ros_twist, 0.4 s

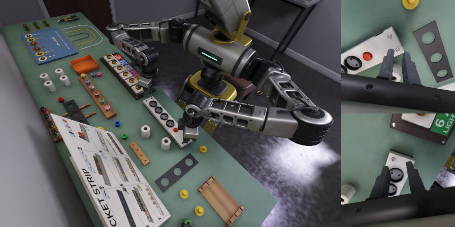R 301 -175 84, 1 -3 -100, -94 -33 0, 30. L 373 115 83, 0 0 -100, 80 60 0, 16. Base. Camera 720 251 696, -51 -34 -79, -64 76 9

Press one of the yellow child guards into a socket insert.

right_twist: {linear: {x: 0.153, y: -0.031, z: 0.020}, angular: {x: -0.15, y: -0.12, z: 1.45}}
right_gripper: {position: 0.030}
left_twist: {linear: {x: -0.024, y: 0.036, z: 0.019}, angular: {x: 0.00, y: 0.00, z: 1.38}}
left_gripper: {position: 0.030}
cmd_vel: {linear: {x: 0.000, y: 0.000}, angular: {z: 0.000}}
